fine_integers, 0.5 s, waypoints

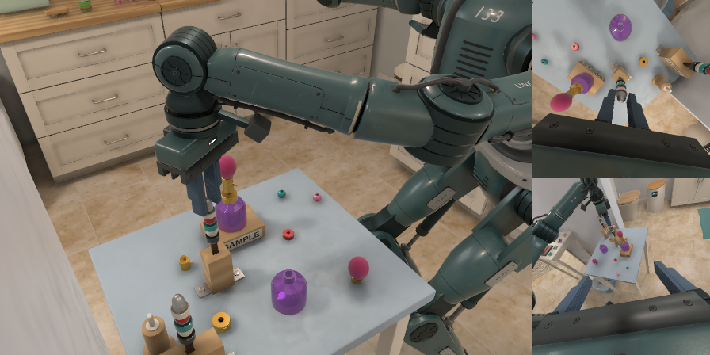R 347 -135 357, 54 64 -55, 71 -69 -12, 110. L 621 251 183, 0 1 -100, 66 75 1, 22. Base. Camera 606 738 590, -12 -78 -61, -99 17 -3
34708,-13471,35680,-22597,-8684,-11420,11000,62055,25104,18266,-11065,-29350,-158,2160,0,0,0

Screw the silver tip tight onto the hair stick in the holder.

34701,-13447,35687,-22598,-8687,-11420,11000,62053,25173,18244,-9835,-29778,-166,959,-4,-16,4
